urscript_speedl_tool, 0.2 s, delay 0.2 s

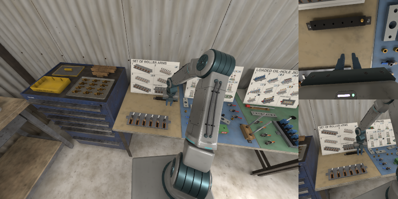R 157 695 575, 0 100 -1, 99 0 -14, 22. Base. Head -4 48. Camera 756, 0 74 67, 100 0 0

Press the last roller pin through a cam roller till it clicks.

speedl(in_tool([0.147, 0.074, 0.027, 0.00, 0.00, 0.00]), a=5)
rq_move(204)
set_base([0.000, 0.000, 0.00])
set_head([0.00, 0.00])
